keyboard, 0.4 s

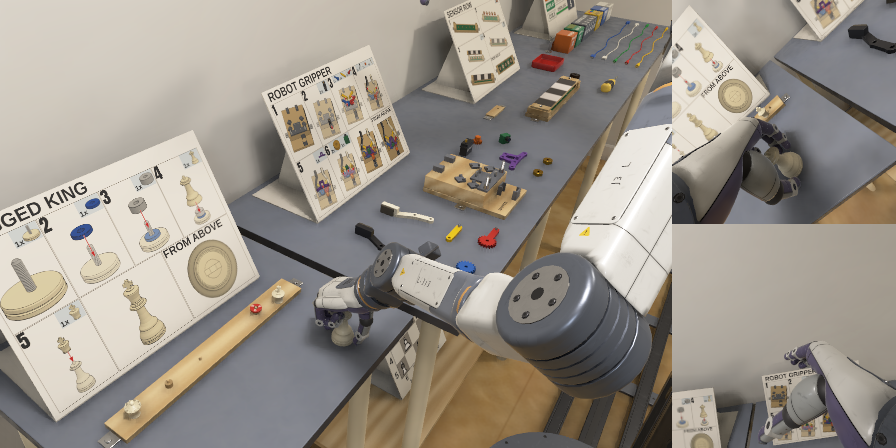R 132 228 1085, -68 66 -32, -53 -15 83, 96, tips 15 -12 123, 21 106 124, 4 106 125, -13 107 122, -28 104 102. L 37 696 700, -3 100 1, 75 3 -67, 42, tips 15 -18 124, 24 -75 126, 6 -75 125, -10 -40 64, -21 -39 58. Camera 719, 2 57 82, 100 -3 0

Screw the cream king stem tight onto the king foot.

L> r8 k1 q5 l1 ring 0 -1 1 little 0 0 1
